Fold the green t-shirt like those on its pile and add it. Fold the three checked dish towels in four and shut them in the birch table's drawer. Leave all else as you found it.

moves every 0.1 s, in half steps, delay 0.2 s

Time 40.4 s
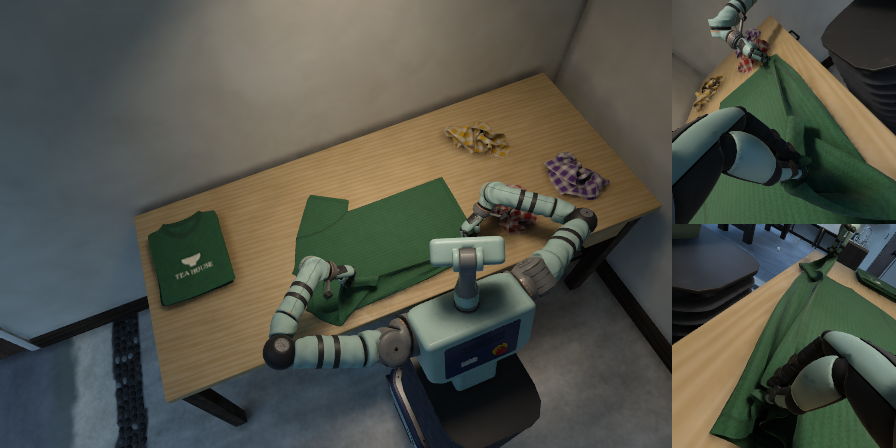C559 R592892453512594468405502470000t512529605i518541605m507543606e674849442 L482872407503600492415498448000t512470606i518457606m502457606e441811331

hold
hold
hold
hold
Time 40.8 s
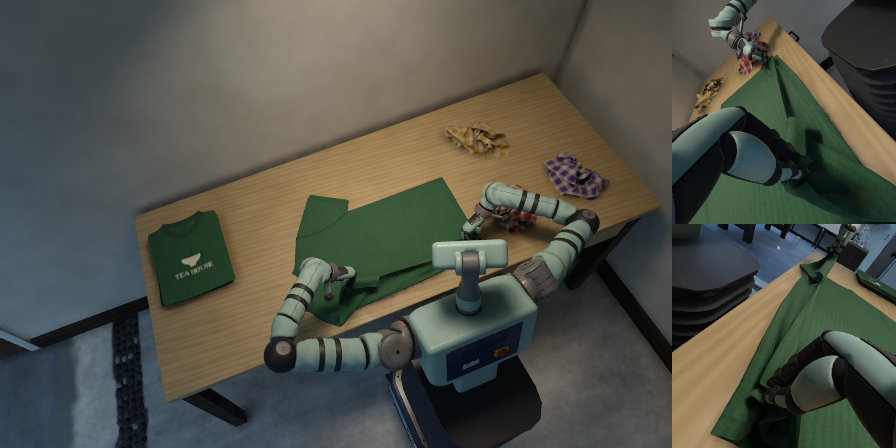C559 R592891451512594468405502470000t512529605i518541605m507543606e673850442 L482872405503600492415499448000t512470606i518457606m502457606e441810331

hold
hold
hold
hold
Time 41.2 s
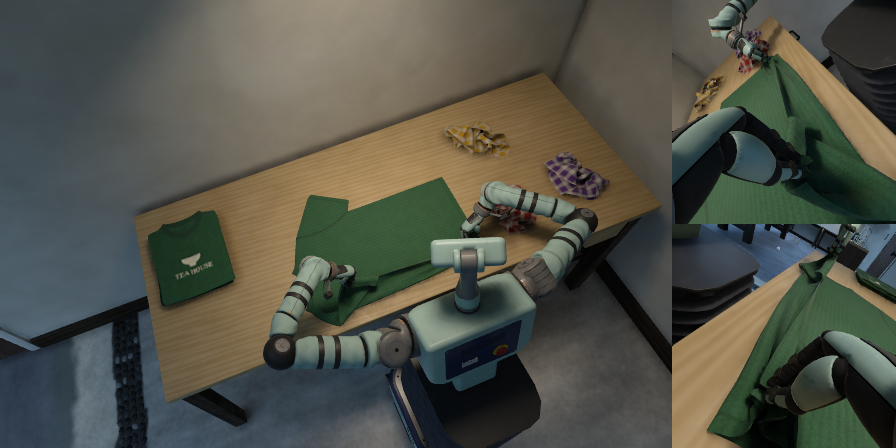C559 R592892451512594468405502470000t512529605i518541605m507543606e673850442 L482872406503600492415499448000t512470606i518457606m502457606e441811331

B499500500
B489501500
B474501501
B460502501
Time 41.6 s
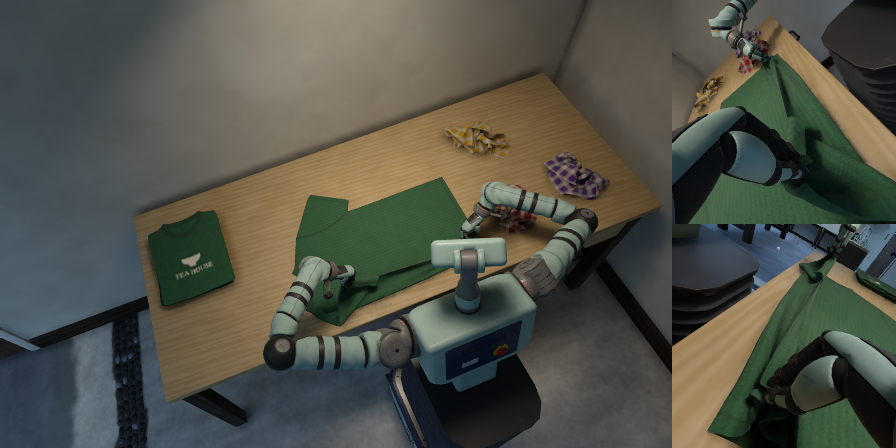C559 R592892451512594468405502470000t512529605i518541605m507543606e674850440 L482872406503600492415498448000t512470606i518457606m502457606e442811330

B454502501
B456502501
B466502501
B483501500
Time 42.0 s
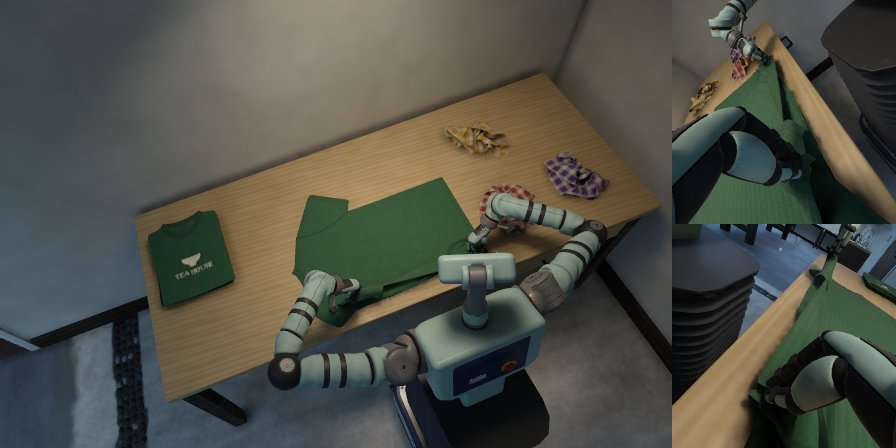C559 R598891433512594469405502470000t512529605i518541605m507542606e680849423 L488871387503600493415499448000t512470606i518457606m502457606e448811311

hold
hold
hold
hold
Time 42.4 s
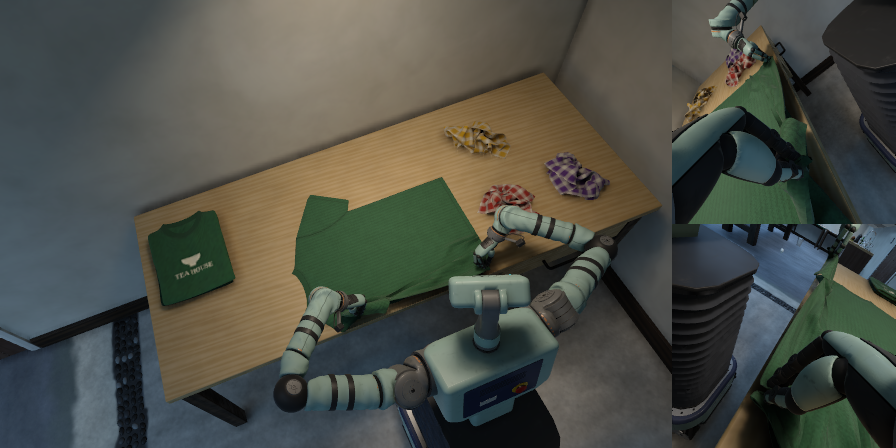C559 R599892428512594468405502470000t512529605i518541605m507543606e680850420 L490872382503600492415499448000t512470606i518457606m502457606e449810308

hold
hold
hold
hold
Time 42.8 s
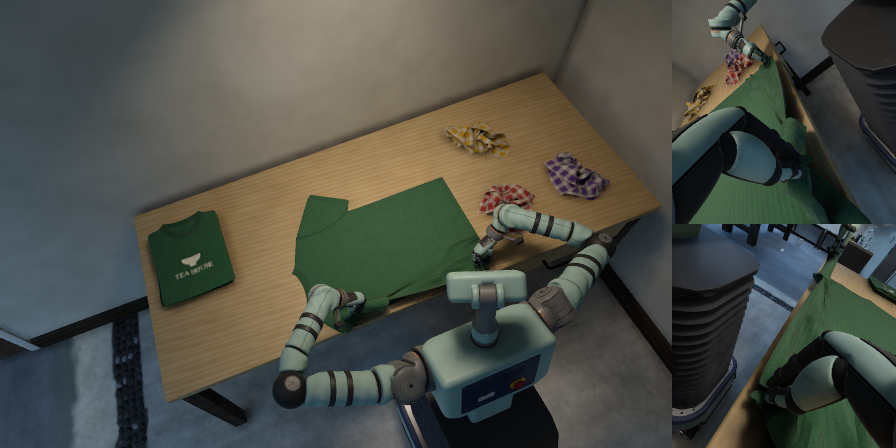C559 R600891428512594468405502470000t512529605i518541605m507542606e681850419 L490872382503600492415499448000t512470606i518457606m502457606e449810308

hold
hold
R508496477507498504500 L507498484
R517496460514494506500 L511500474
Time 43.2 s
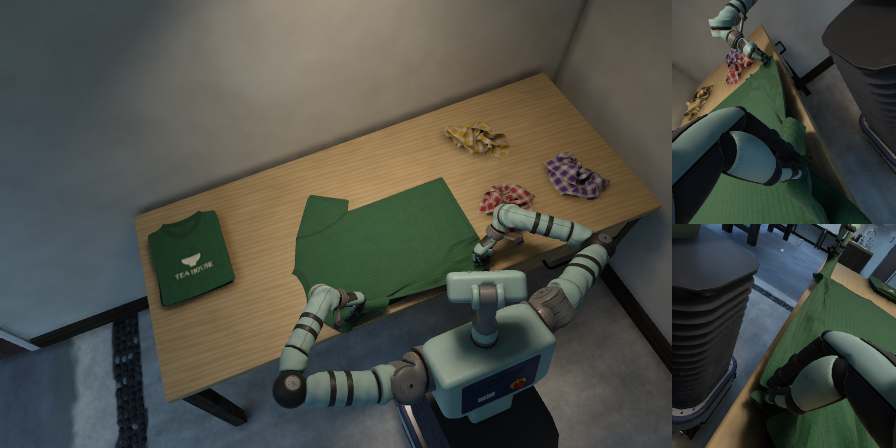C559 R599892429512594468405502469000t512529605i518541605m507543606e681850419 L490872383503600492415498448000t512470606i518457606m502457606e449811308

R519496452517494508500 L513498470
R519498452517494508500 L513498470
R519498455516494507500 L513500473
R518498459513494507500 L513500476
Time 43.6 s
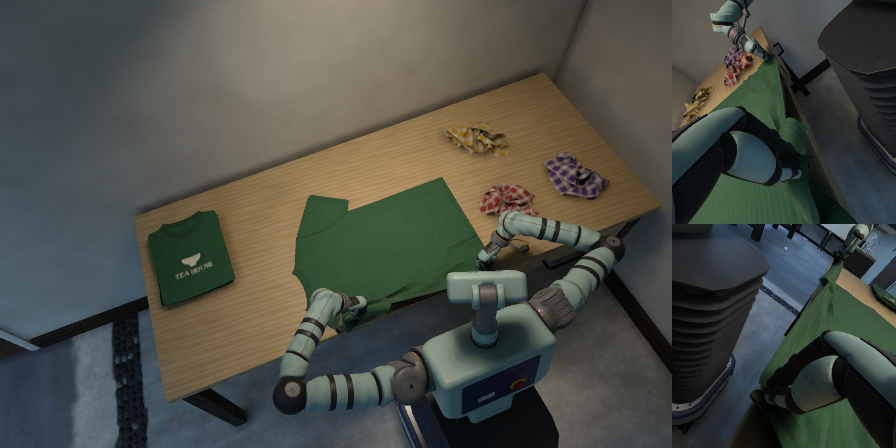C559 R603892421508597479406501466000t512529605i518541605m507542606e688845412 L492872378503600492415499448000t512470606i518457606m502457606e449813302

R513498473509496506500 L507500484
hold
hold
L501498499
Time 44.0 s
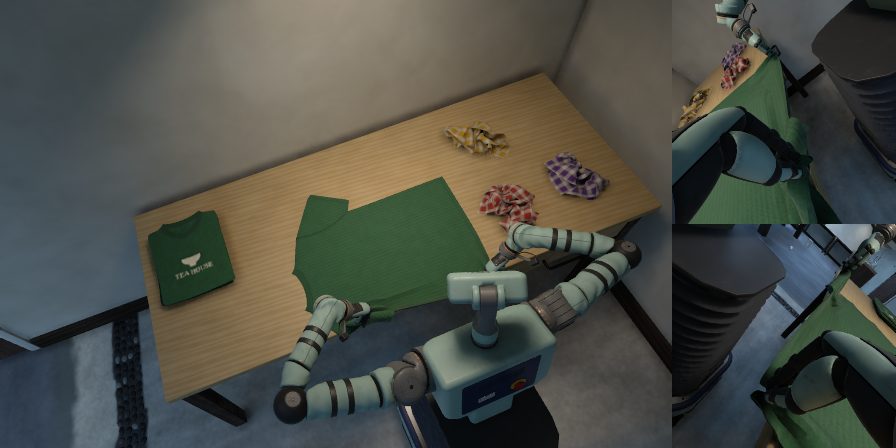C559 R606892414505599488407500463000t512529605i518541605m507542606e692841407 L494873374503600492415499448000t512470606i518457606m502457606e449814299

hold
hold
hold
hold
hold
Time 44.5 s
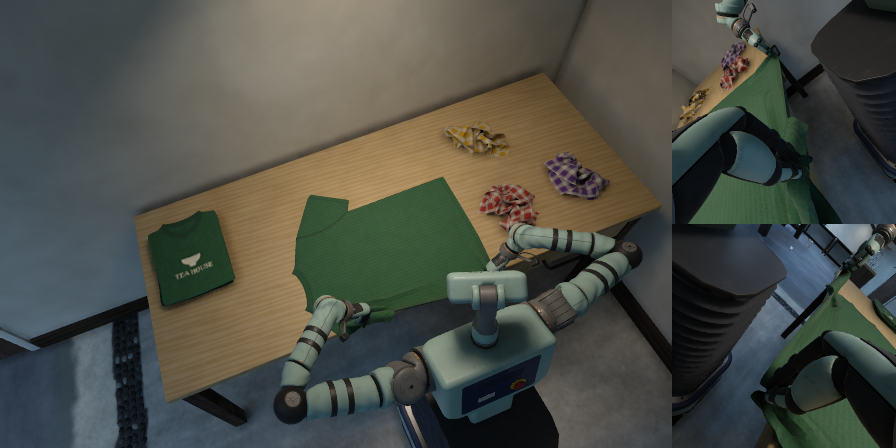C559 R605892414505599487407500463000t512529605i518541605m507542606e692841407 L494873374503600492415499448000t512470606i518457606m502457606e449814299

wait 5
Le496510501
Le493520499
L500496497e494522503
Le494522503
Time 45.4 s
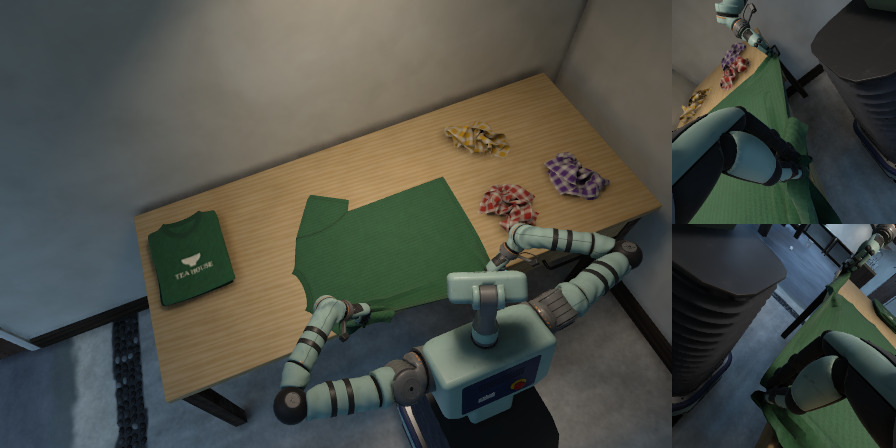C559 R605892414505599487407500463000t512529605i518541605m507542606e692841407 L494873374503600492415499448000t512470606i518457606m502457606e449817299

Le493528501
Le492538503
Le490552504
Le490562504
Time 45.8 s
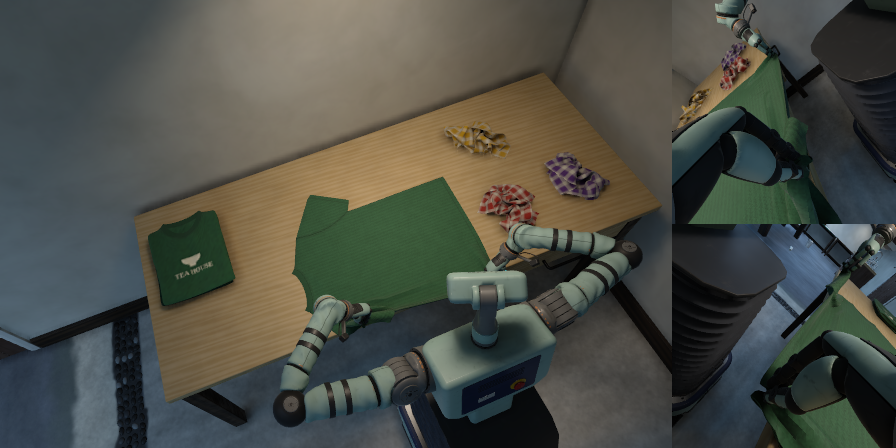C559 R605892414505599487407500463000t512529605i518541605m507542606e692841407 L494873374503600492415499448000t512470606i518457606m502457606e447824299

Le494576509
Le496586516
Le500586520
Le506586525
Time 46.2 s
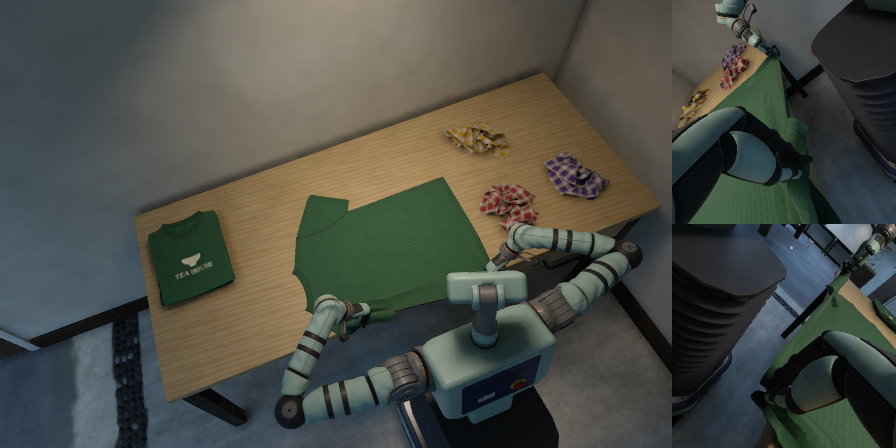C559 R605892414505599487407500463000t512529605i518541605m507542606e692841407 L494873374503600492415499448000t512470606i518457606m502457606e445841300

Le510586530
Le514582534
R500494503499502499500 L500494503e514568537
R493482518489504494500 L494480517497496500500e500520540
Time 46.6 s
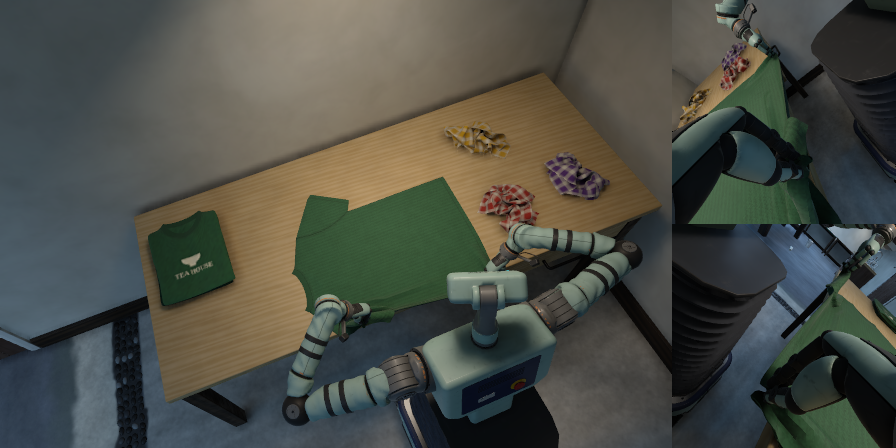C559 R605892414505599487407500463000t512529605i518541605m507542606e692841407 L494873374503600492415499448000t512470606i518457606m502457606e448860306

R486472534482508490500 L489468528494492500500e486478540
R482468544480510489500 L485466535494490500500
R483470545479510490500 L483468540496490499500
R482472547480510489500 L483468543496492499500
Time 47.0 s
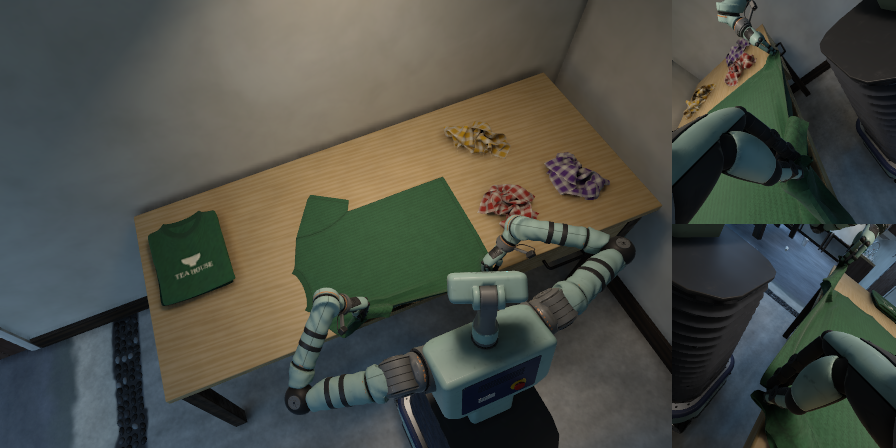C559 R603887421510596476405502468000t512529605i518541605m507542606e687843414 L492868379504599489417497444000t512470606i518457606m502457606e446858314

R481476548479510487500 L483472543496496499500
R481480548479510487500 L482476544496498499500
R482484547482510487500 L482482544496500499500e498490551
R485492541486508489500 L482490544496500499500
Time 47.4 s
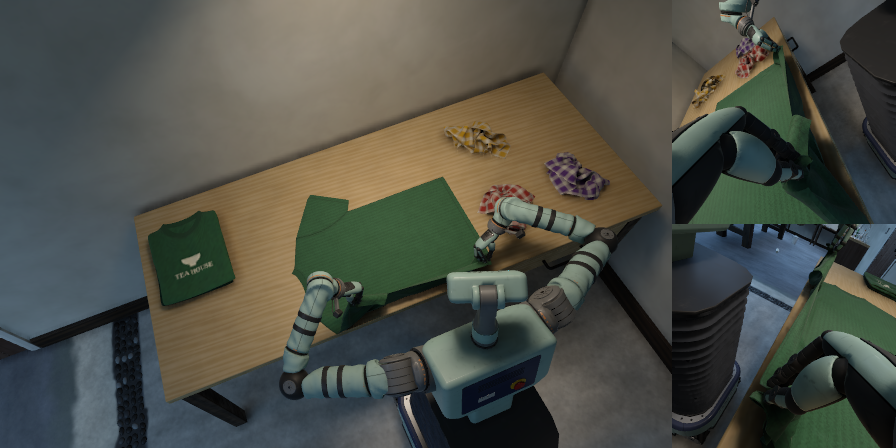C559 R599882431516590459403506475000t512529605i518541605m507542606e678845423 L488862389506599485419496441000t512470606i518457606m502457606e444851323

R488498533489506492500 L483500543496500499500
R490502524493504496500 L485512541494500497500
R492506520496502496500 L486522540494500497500
R493508518496502496500 L485530538494500497500
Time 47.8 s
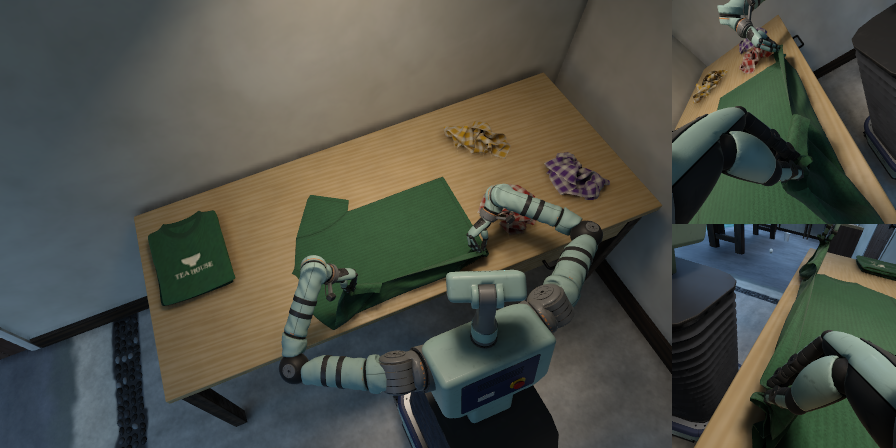C559 R596882439520584449403510478000t512529605i518541605m507543606e670846429 L484863399508598480419494442000t512470606i518457606m502457606e444851333

R493512518496502496500 L485536538494498497500
R494512517496504496500 L485538538494498497500
R494512514496504496500 L485538538493500499500
R494510514496502496500 L485536538494500500500
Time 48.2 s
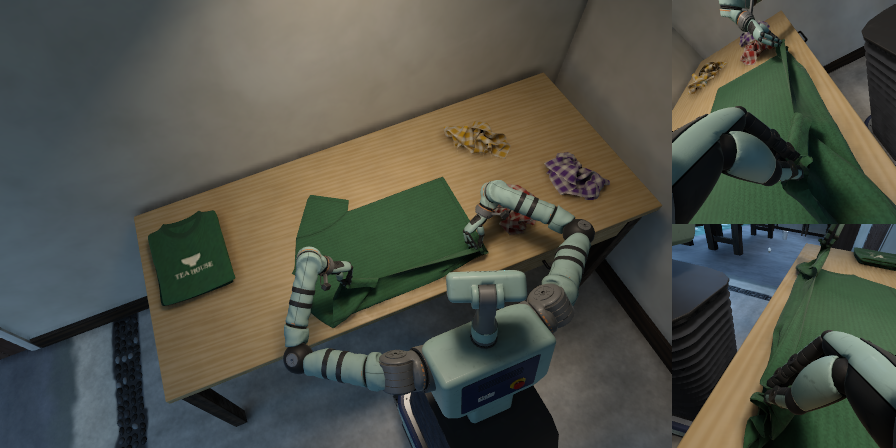C559 R594884443522581445403512480000t512529605i518541605m507543606e666848431 L480871408511596474419493441000t512470606i518457606m502457606e447855341

R494510514494502497500 L485532538496500499500e523524545
R496510513496502499500 L485530538494500497500e529526548
R497510511497500497500 L486530540493500499500e527518546
R496508510497500497500 L486530540494500500500
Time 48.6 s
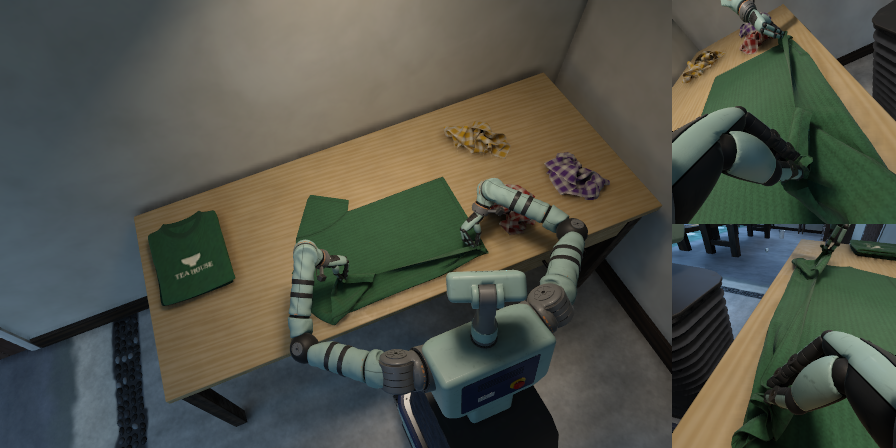C559 R593887447522578442403514481000t512529605i518541605m507543606e662849433 L477879417512594469419492442000t512470606i518457606m502457606e451859350

R496508510497502497500 L485530538496500499500
R496508510497502497500 L485530538496500499500
R497508509 L485530538494498497500
R497508506499500499500 L485530538493498499500
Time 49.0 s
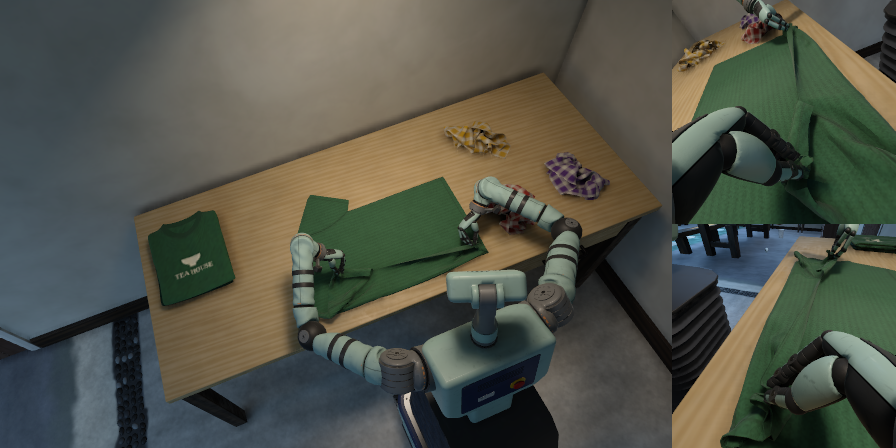C559 R592890449524576439403515481000t512529605i518541605m507543606e659851434 L473886426514592464419490443000t512470606i518457606m502457606e456860360

R499508504497500497500 L489526534494500500500
R500504503 L494512517
L499502504
hold
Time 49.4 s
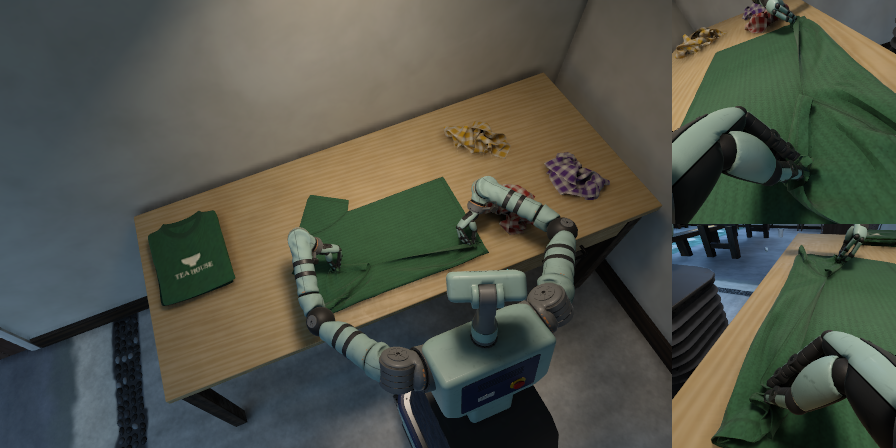C559 R591892451525574438403516481000t512529605i518541605m507542606e656852435 L471892433516590460418489443000t512470606i518457606m502457606e462859369

hold
hold
hold
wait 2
Rt504533484i498481490m497489494 L501496496t505465482i497521489m502513493
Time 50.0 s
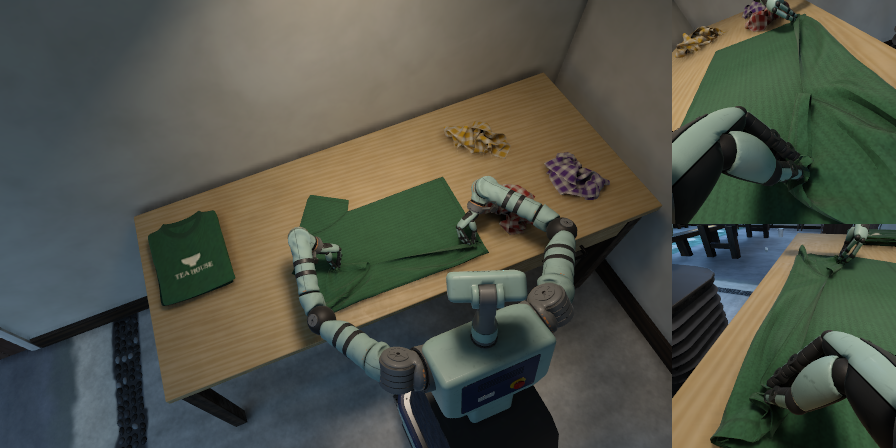C559 R591892451525575438403516481000t512529605i518541605m507542606e656852435 L470892433515591461419489443000t512470606i518457606m502457606e462859369

Rt503521491i499492495m497496496 Lt504477490i498511495m501504496
Rt501501498i500510501m497511500 Lt502500498i500491501m501490499
Rt501487499i500518500m498518500 Lt501515499i500481500m501478501
Rt501483500i500520500m498516500 Lt501518499i500481499m501482499
Ri500516500m499513500 Li500485499
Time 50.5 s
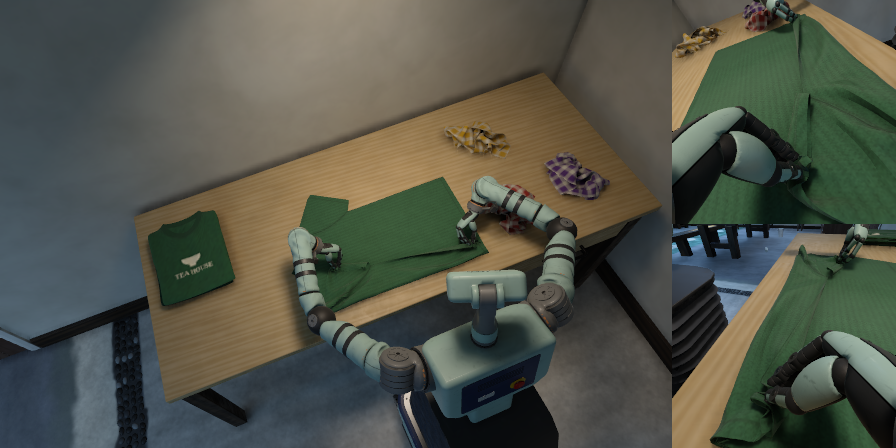C559 R591892451525575438403516481009t513529604i518549605m504552605e656852435 L471892433515591461419489443010t513471604i518450606m503447606e462859369

Rt500493500i500508500m499506500 Lt500506500i500494500m500497499
Rt500498500i500502500
hold
hold
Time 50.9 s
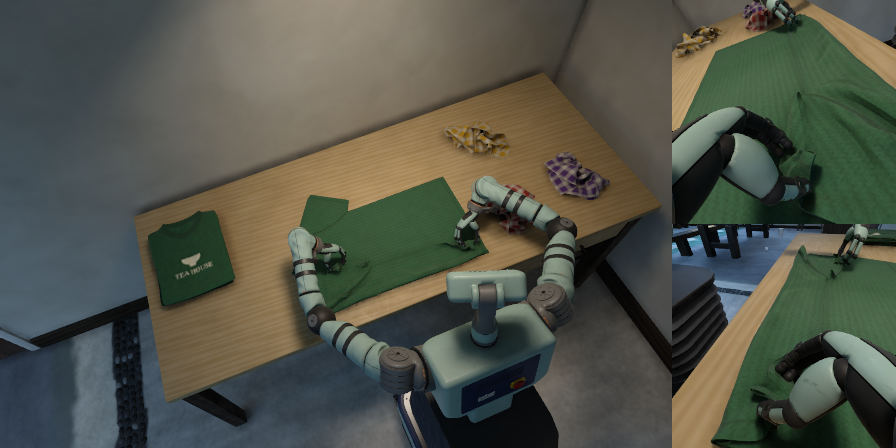C559 R591892451525575438403516481036t513515604i518564605m503563605e656852435 L471892433515591461419489443037t512485604i518436606m504436605e462859369

hold
R500498500 L500496500
R499500504499500501500 L499496504
R497500509 L496498510
R499500513 L493498516
R499500518 L493500518
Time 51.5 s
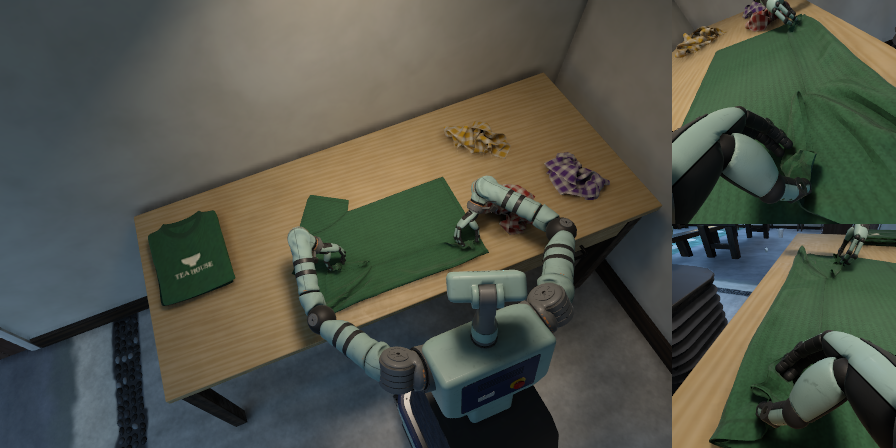C559 R591892452524574438403516481036t513514604i518564605m503563605e655852436 L470892434515591461419489443037t512485605i518436606m504436605e463858371

R499500521503500500500 L493498518
R499498521509500503500 L493496518506500503500
R497492523517502506500 L493492518513500507500
R497482523524504507500 L494484517520496508500
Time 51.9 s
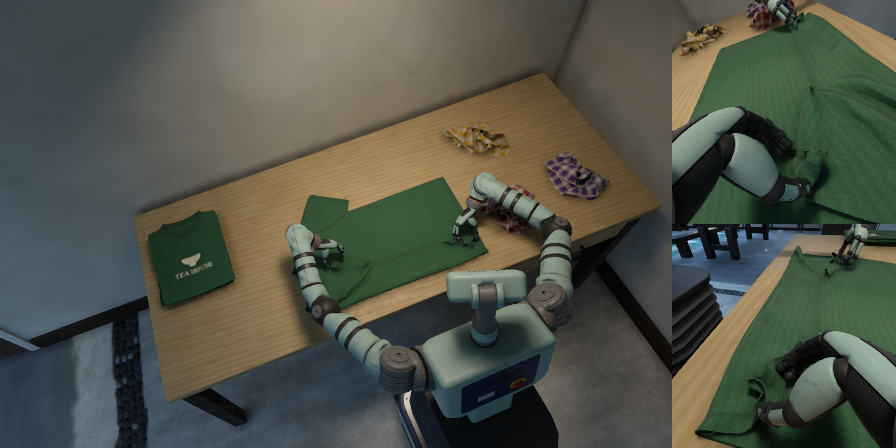C559 R590893457524576439403515481036t513514604i518564605m503563605e652852437 L468893440515591462419489443037t512485605i518436606m504436605e467854377

R496472521530506507500 L494474514523492511500
R493460521533508507500 L494462509524488513500
R490450521531508508500 L497450503526486514500
R492440523531508508500 L501438496527486513500
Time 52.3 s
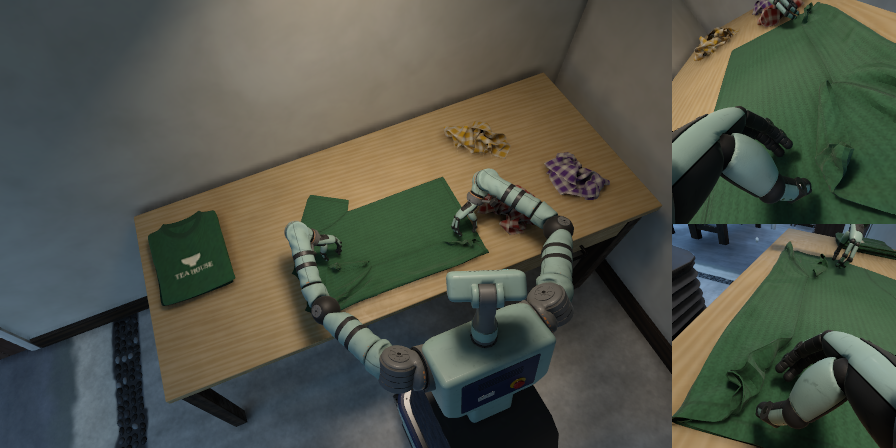C559 R589889463518587453402514487036t513514604i518564605m503563605e656849436 L466889444510596475422492438037t512485605i518436606m504436605e463856372

R492440523528508508500 L504438490523488508500
R494462511516504504500 L503460491513494504500
R500486503504502501500
hold
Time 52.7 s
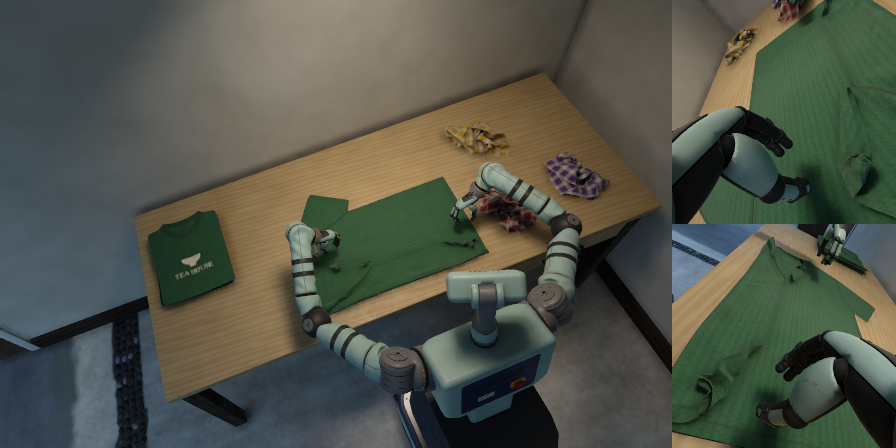C559 R587878468511595472401510496036t513514604i518564605m503563605e659845436 L466878444503600493429497430037t512485605i518436606m504436605e458857364

hold
R505508458507500501500t500504500i500496500m500497500 L508506469503508500500t500496500i500505500m500504500
R508518418514502506500t500509500i500491500m500491500 L517518440506516503500t500490500i500507500m500509500
R511520409516504507500t500512500i500488500m500488500 L518522431506520503500t500494500i500507500m500511500e488538449
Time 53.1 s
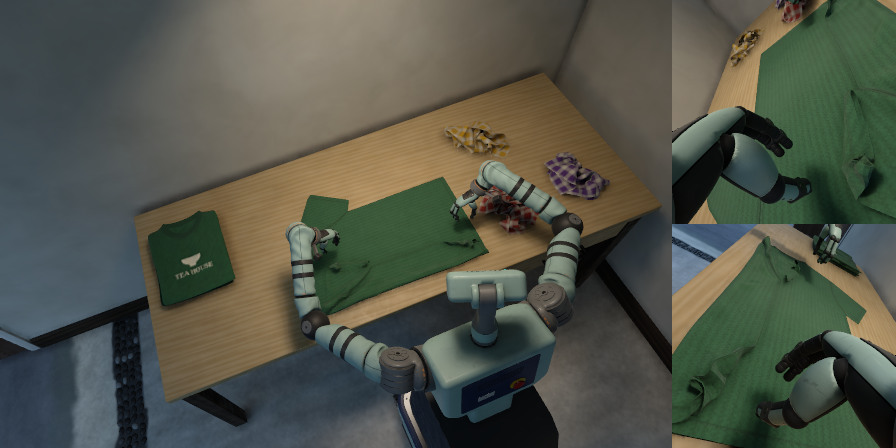C559 R587878468510596473401510496036t513515604i518564605m503563605e662845434 L466878443503600494428498431036t512485605i518436606m504436605e457858362

R511522421514502506500t500503500i500498500m500499500 L517524440506520500500t500495500i500507500m500506500
R508528435514502506500t501511497i500492497m500497498 L512530453506520500500i500503500m500501500
R507532448514504506500t499502500i500497500m500496500 L511532463504520501500t501492498i500507498m500502499
R508536458513508504500m500496500 L510534473503516500500t500498500i500502500m500502500
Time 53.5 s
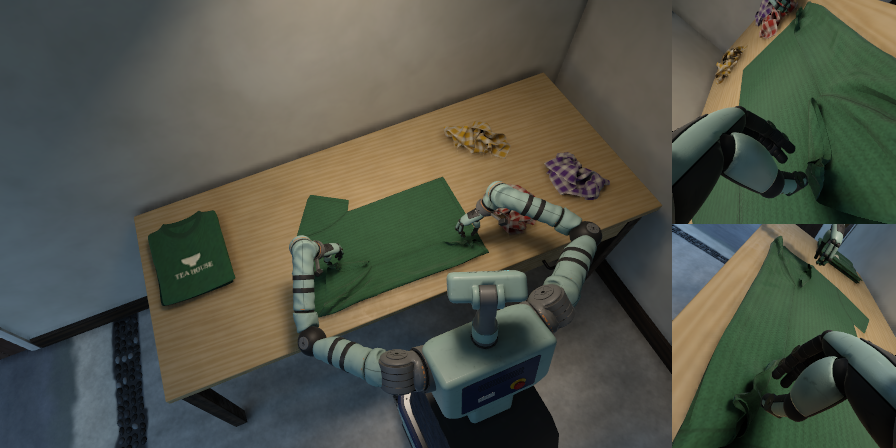C559 R589883450506599485400506499019t513524604i518555605m503556605e675847425 L470883430500600499419500442020t513478605i518445606m504446606e454866351

R507538465513512504500t499500501i500500501m500497500 L510536479500514500500t500496499i500504499m500502499
R505534472513512504500t501507498i500495498m500498499 L508534486499512499500t501490497i500507498m500504499
R504528482511512506500t502518494i499488496m500494498 L506528491500510500500t500500501i500499500m500499500
R503516497507508504500t500501500i500499500m500500501 L503516503500506500500t500503501m500499501
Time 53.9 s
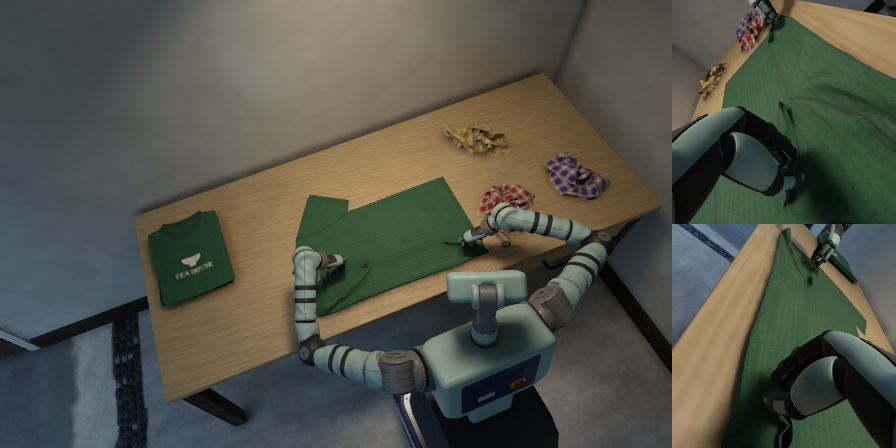C559 R590892442502600496400502507011t513527604i518551605m503551605e681849419 L472891425500600500412500452012t513473604i518449605m504448605e455870347

R504504513t500504499i500498499m500499499 L499504516
R506498531t500501500i500499500m500499500 L493498530
R506498542t500501500i500499500m500499500 L488498541
R507498549t499493503i500505502m500502502 L485498550
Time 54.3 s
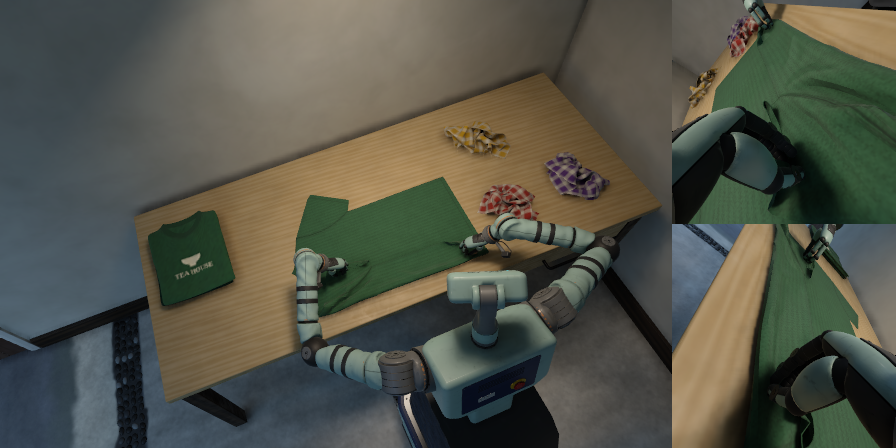C559 R591895443500600500401500511000t513535602i517546603m503549604e682851417 L472895427500600500411500455013t513473604i518448605m504447605e457871351

R510498552m500503501 L485496550
R510496549 L489494545
R512496542t500497500 L490496541
R513496541 L490496538
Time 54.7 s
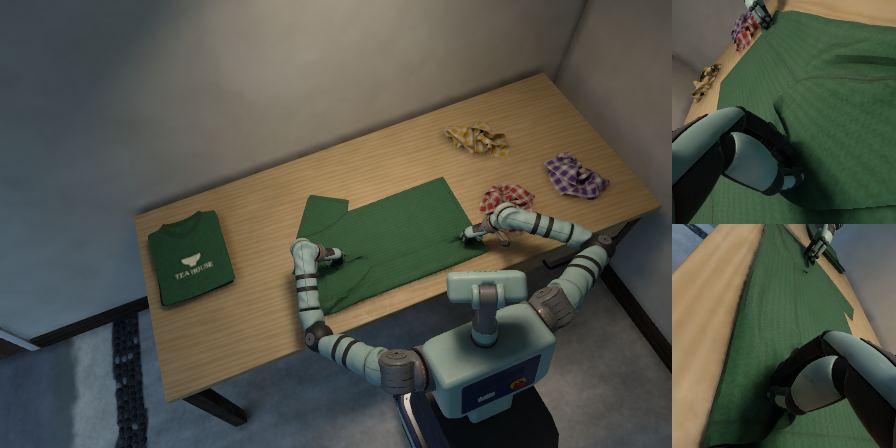C559 R592895455500600499401500511007t512530605i517550605m503550605e680852420 L469895438501600500411501455014t513474604i518448605m504447606e461866362

R510498524 L495496523
R503498506
hold
L501496496500500500500
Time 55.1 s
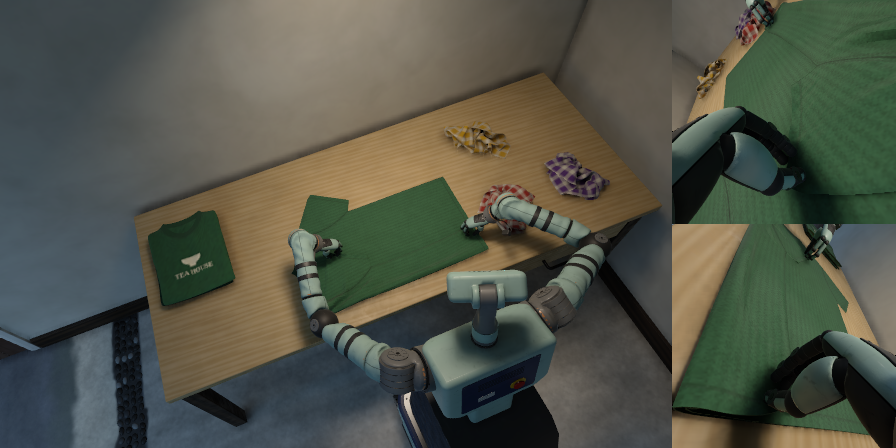C559 R595895462500600500401500511010t512528604i517550605m503551605e678852421 L467895445501600500411500455014t513474604i518448605m504447606e464864368

hold
hold
R502484513500510500500t500496500i500505500m500504500 L497484511500488500500t500504500i500496500m500496500
R502472527500520500500t500492500i500508500m500508500 L493470524501478501500t500506500i500494500m500494500
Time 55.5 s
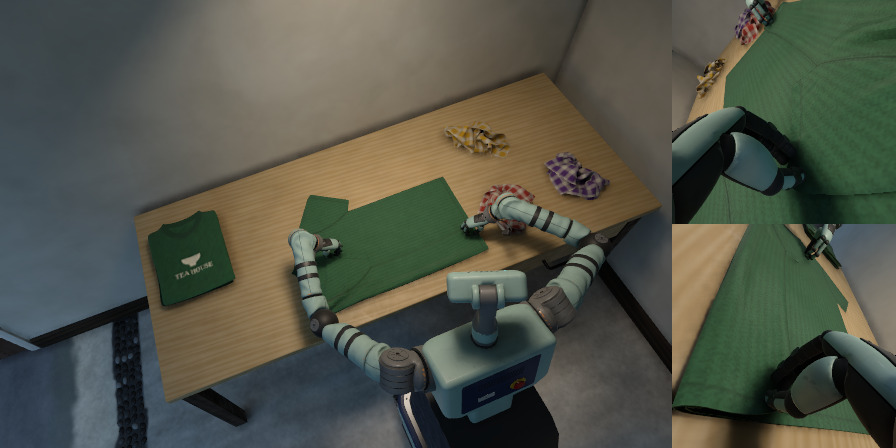C559 R594895462500600500401500511010t512528604i517550605m503551605e678852421 L467895445501600500411500455014t513474604i518448605m504447606e464864368

R499466530501524499500 L492464528501472501500
R496466530501524499500 L492466526500468500500
R495466531500524500500 L493466524500466500500
R495466531501522501500 L492468523501466501500
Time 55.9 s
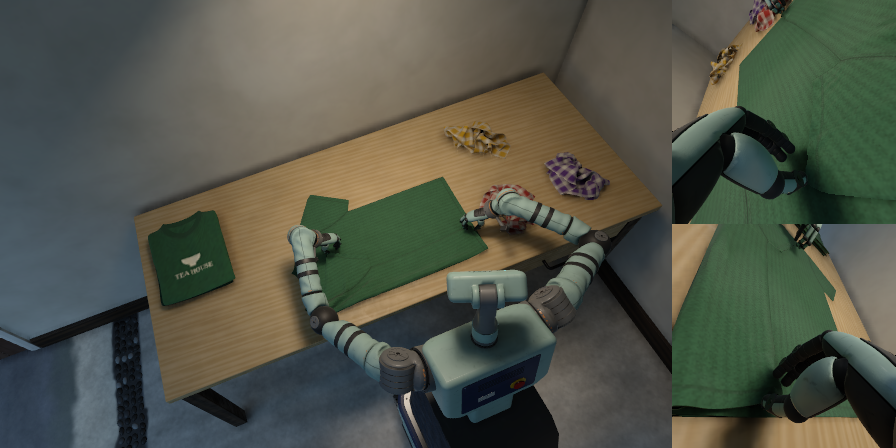C559 R594890468500600500403500525024t512521604i517557605m503558605e677849423 L466890450500600500420500441024t513479604i518442605m504442606e464860370

R493466530501522501500 L492466523501466501500
R493466530500524500500 L493466521501466499500
R492466531500524500500 L492468520501466499500
R490466530501522499500 L492470520501468501500
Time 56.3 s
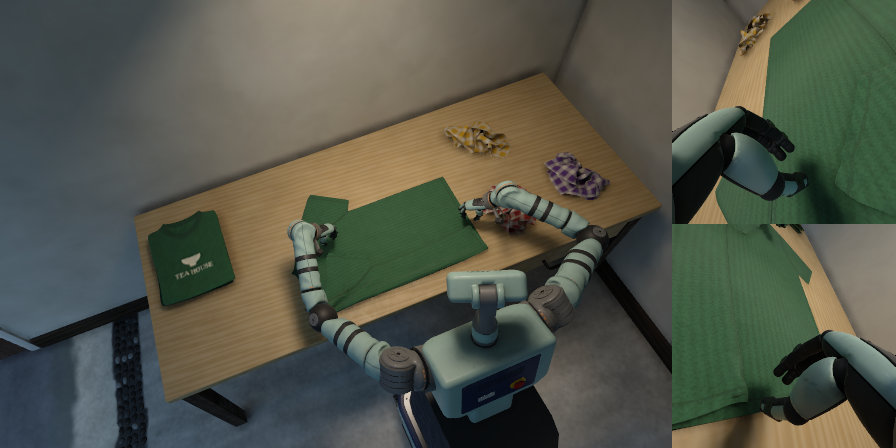C559 R593883475500600500409500542026t512520604i517558605m503559605e674846426 L464883456500600500438500422025t513480604i518442605m504442606e463857371

R489468528501522499500 L493468521501468501500
R489470528501524501500 L493470521500466500500
R489470528501526501500 L492472523500466500500
R490470527501526499500 L492472523501466501500
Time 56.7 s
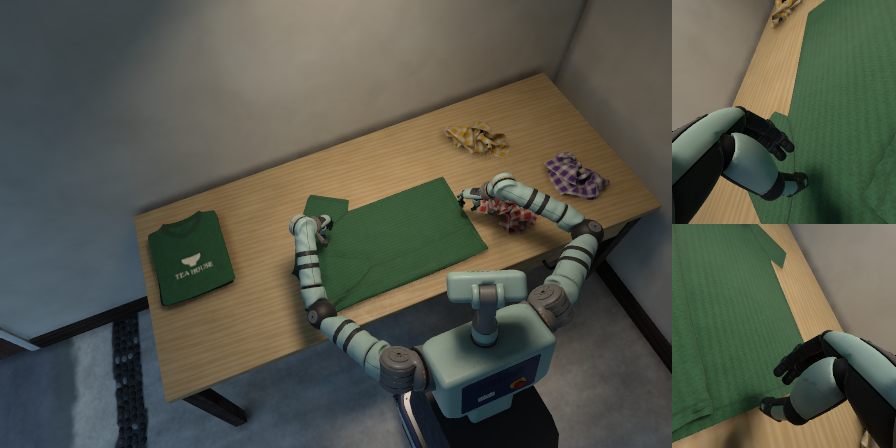C559 R591877482500600500418501557026t512520604i517558605m503559605e670843429 L462877461500600500459500409025t513480604i518442605m504442606e463854373

R490472527501528499500 L493472521501466501500
R487474527501528501500 L493472521500466500500
R489474526501528501500 L493472521501466499500
R489474526500530500500 L493476521501466501500
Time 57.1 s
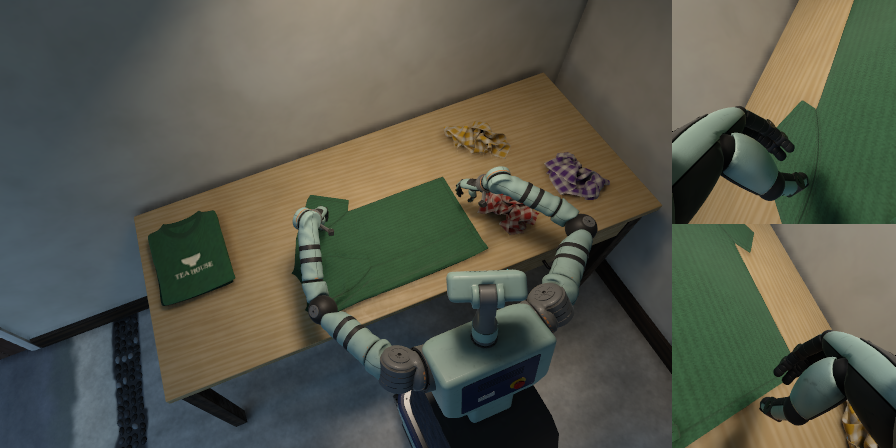C559 R588871489500600500432500573026t512520604i517558605m503559605e665840433 L460871467500600500484500401025t513480604i518442605m504442606e465849376

R489476526501530499500 L493476521501466501500
R489476526501528499500 L493476521500466500500
R489476526500528500500 L493476521500468500500
R490478524501526501500 L494478520501470501500
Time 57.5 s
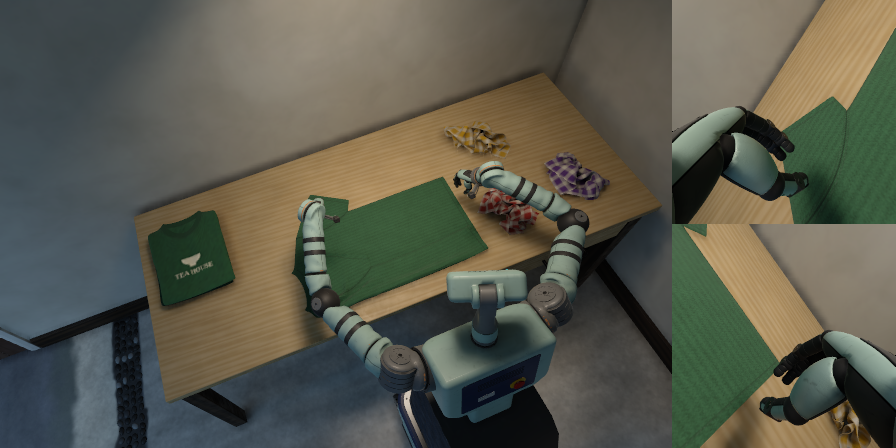C559 R586866495500600500450500586026t512520604i517558605m503559605e658837436 L458867473500600500511500401025t513480604i518442605m504442606e468844380

R494486514503516500500 L497486511501480501500
hold
hold
hold
